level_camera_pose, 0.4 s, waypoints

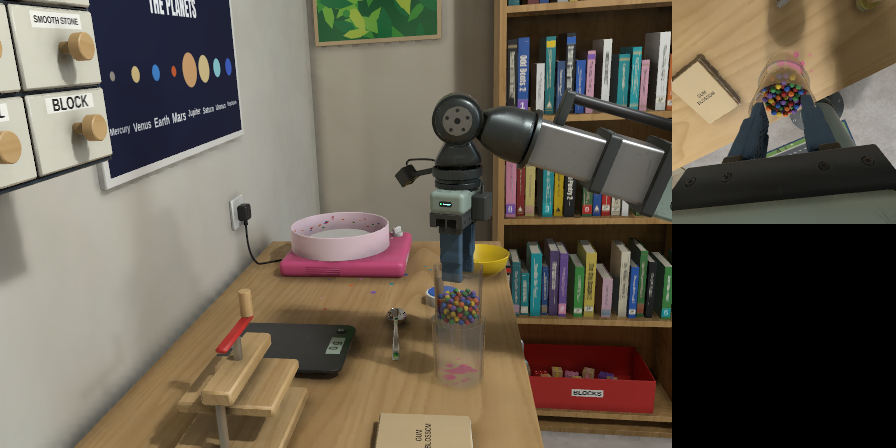R 161 311 857, 0 100 0, 51 0 86, 39. Camera 491, -2 26 96, 100 6 0
R540578464500600500551500586039

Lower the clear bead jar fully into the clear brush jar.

R540587464500600500551500586042
